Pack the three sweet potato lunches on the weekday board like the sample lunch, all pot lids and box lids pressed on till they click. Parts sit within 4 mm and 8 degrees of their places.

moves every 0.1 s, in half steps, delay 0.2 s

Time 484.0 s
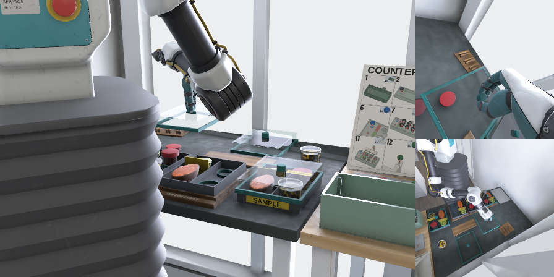C518 R482582589500600501499499600014t515532624i524561625m506561624r490542556l478542551e505551490

R418500415
R425498421
R433498430
R444498442
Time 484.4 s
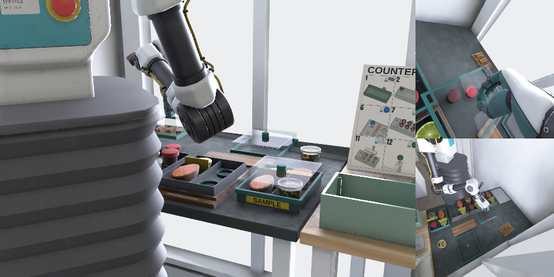C518 R467582573500600501498499600014t515532624i524561625m506561624r490542556l478542551e494560478

R457498457
R474498476
hold
R498498498
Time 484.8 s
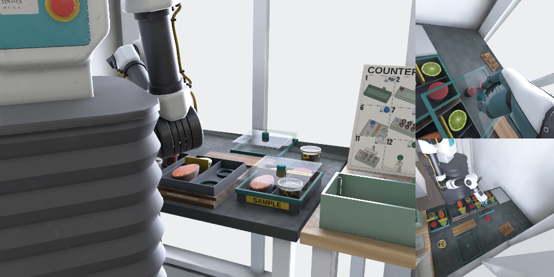C518 R457582562500600501498499600014t515532624i524561625m506561624r490542556l478542551e479566468

hold
hold
hold
hold
R496496498
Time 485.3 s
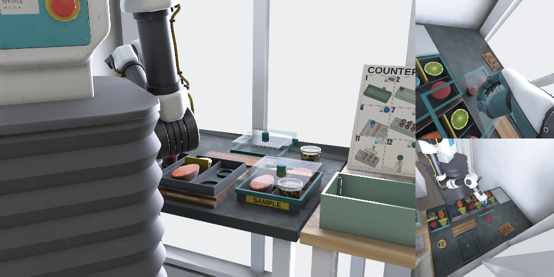C518 R457582562500600501498499600014t515532624i524561625m506561624r490542556l478542551e477566467

hold
R498496498
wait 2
R498496498
B496501500
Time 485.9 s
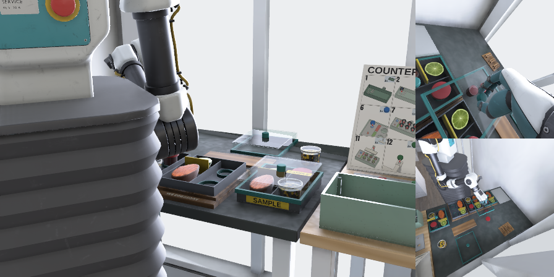C518 R457582562500600501498499600014t515532624i524561625m506561624r490542556l478542551e477566467

B485505501
B469511502
B456515503
B450517503
B452517503
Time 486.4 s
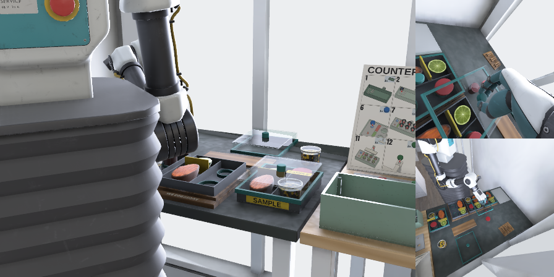C518 R457583557500600500498500600014t515532624i524561625m506561624r490542556l478542551e477567461

B462514502
B478508501
hold
hold
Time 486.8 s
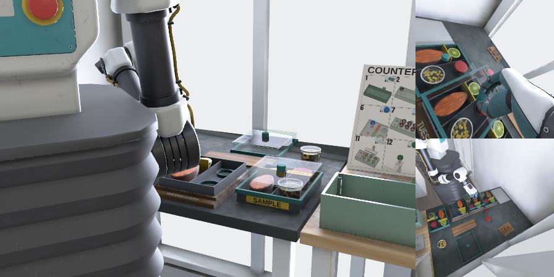C518 R457581534500600502497498600014t515532624i524561625m506561624r490542556l478542551e477567441

hold
hold
hold
hold
